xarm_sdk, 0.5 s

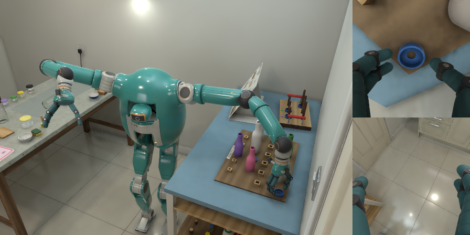R 532 -201 348, 72 27 -65, 35 -94 0, 126, tips 0 -75 146, 12 74 147, -12 74 147. L 353 752 39, 9 8 -99, -64 77 0, 55, tips 0 36 145, 12 -35 147, -12 -35 147. Base. Camera 1458 595 1037, -82 -25 -51, -28 96 -1
right.set_servo_cartesian([532.4, -200.5, 348.0, 179.8, -49.8, 20.9])
right.set_gripper_position(850)
right.move_thumb(0.0, -75.0, 145.6)
right.move_index(11.5, 73.7, 146.7)
right.move_middle(-11.5, 73.7, 146.7)
left.set_servo_cartesian([353.4, 752.1, 39.1, 179.8, 7.0, -139.9])
left.set_gripper_position(369)
left.move_thumb(0.0, 36.5, 145.4)
left.move_index(11.5, -35.1, 146.8)
left.move_middle(-11.5, -35.5, 146.8)
base.move(0.0, 0.0, 0.0)

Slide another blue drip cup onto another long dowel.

right.set_servo_cartesian([532.2, -200.6, 348.4, 179.7, -49.8, 20.9])
right.move_thumb(0.0, -74.9, 145.6)
right.move_index(11.5, 73.6, 146.8)
right.move_middle(-11.5, 73.6, 146.8)
left.set_servo_cartesian([352.4, 752.5, 27.5, 179.8, 7.1, -139.9])
left.set_gripper_position(308)
left.move_thumb(0.0, 31.5, 145.3)
left.move_index(11.5, -30.2, 146.8)
left.move_middle(-11.5, -30.5, 146.8)
base.move(-0.3, 0.0, 0.0)
